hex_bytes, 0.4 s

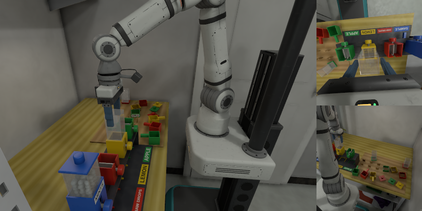R -144 280 484, 1 100 0, -7 0 -100, 66. Base. Camera 549, 1 43 90, 100 -2 0

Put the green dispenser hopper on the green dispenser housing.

7D679F52F7FC7FD7F3664800800800
